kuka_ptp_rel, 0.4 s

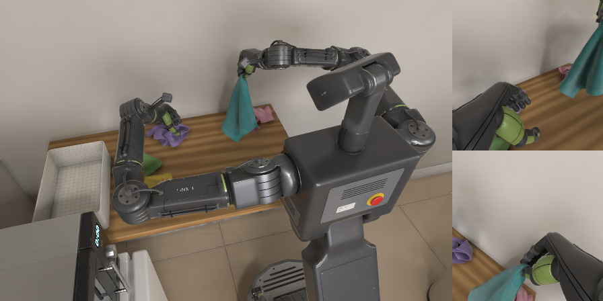R joints 101 6 -73 98 46 -92 81, 505 112 1236, 33 18 -93, 93 10 36, 1, tips 12 37 125, 21 53 126, 4 53 127, -13 47 122, -28 49 110. L joints 65 85 -53 99 114 -63 8, 452 371 1112, -9 -47 -88, -98 19 0, 47, tips 15 -16 124, 21 -78 125, 4 -77 125, -13 -78 122, -28 -80 109. Torso joints 466. Base. Camera -444 442 1863, 68 -19 -71, -29 -95 -3

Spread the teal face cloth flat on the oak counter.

R: PTP_REL {A1 0.02, A2 -1.73, A3 0.28, A4 -2.02, A5 -1.31, A6 -5.08, A7 6.84}
R: GRIP(0.0)
L: PTP_REL {A1 -1.63, A2 2.29, A3 -0.75, A4 2.39, A5 1.45, A6 5.26, A7 3.64}
